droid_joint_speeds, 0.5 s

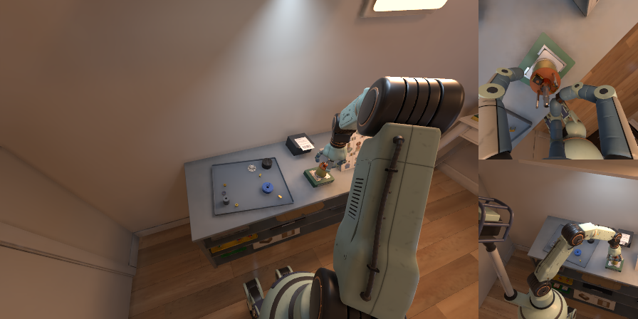R joints 39 35 91 -6 48 134, 382 -373 913, -11 -12 -99, -97 -18 13, 43, tips 0 -67 145, 11 5 131, -10 1 130. Torso joints 268. Base. Camera 48 187 1515, 64 -20 -74, -30 -95 0

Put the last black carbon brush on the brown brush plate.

[-0.01, 0.03, -0.04, 0.03, -0.02, -0.12, 0.80, 0.000, 0.000, 0.000, 0.000, 0.000, 0.000, 0.000, 0.000, 0.000, 0.000, 0.000, 0.000, 0.000]
